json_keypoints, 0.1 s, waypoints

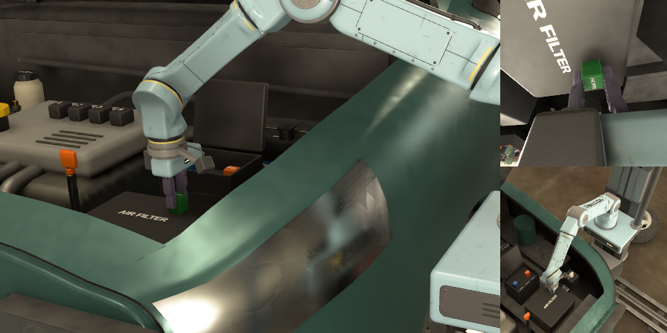R 701 70 172, -1 0 -100, 0 -100 0, 24. Base. Camera -132 1188 724, 48 -81 -34, -87 -49 -6
{"arm": {"points": [702.1, 69.9, 292.5, 701.0, 92.4, 172.5, 701.1, 47.9, 172.4]}, "base": [0.0, 0.0, 0.000]}

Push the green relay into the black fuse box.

{"arm": {"points": [702.0, 64.3, 315.5, 701.6, 75.2, 195.6, 701.7, 55.2, 195.4]}, "base": [0.0, 0.1, 0.000]}
